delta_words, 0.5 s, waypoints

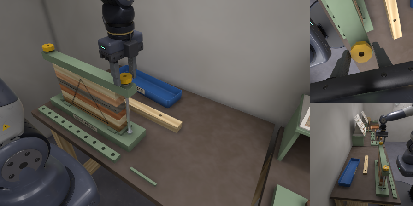R -80 294 484, 1 100 0, 66 0 75, 48. Base. Camera 1363, 1 62 78, 100 -2 0

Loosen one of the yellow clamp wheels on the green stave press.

R up 1 tipaway 1 cw 67 B500500500
